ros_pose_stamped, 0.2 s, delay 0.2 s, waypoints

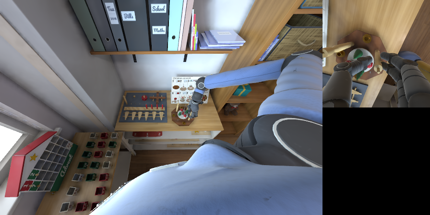R 530 -512 122, 0 -1 -100, -99 13 0, 19, tips 0 -22 177, 15 20 178, -15 20 178. Base. Head -23 53. Camera 123 -39 980, 55 -23 -80, -39 -92 0
pose: {position: {x: 0.5296, y: -0.5125, z: 0.1219}, orientation: {x: 0.659, y: -0.752, z: 0.003, w: 0.004}}
gripper: {position: 0.0190}
thumb: {thumb_x: 0.0000, thumb_y: -0.0216, thumb_z: 0.1768}
index: {index_x: 0.0152, index_y: 0.0199, index_z: 0.1776}
middle: {middle_x: -0.0152, middle_y: 0.0199, middle_z: 0.1785}
base: {forward: 0.0000, left: 0.0000, turn_left: 0.000}
head: {pan: -0.403, tilt: 0.926}

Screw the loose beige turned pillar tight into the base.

pose: {position: {x: 0.5288, y: -0.5111, z: 0.1210}, orientation: {x: 0.899, y: -0.438, z: 0.004, w: 0.002}}
gripper: {position: 0.0179}
thumb: {thumb_x: 0.0000, thumb_y: -0.0213, thumb_z: 0.1768}
index: {index_x: 0.0152, index_y: 0.0195, index_z: 0.1776}
middle: {middle_x: -0.0152, middle_y: 0.0200, middle_z: 0.1784}
head: {pan: -0.401, tilt: 0.925}
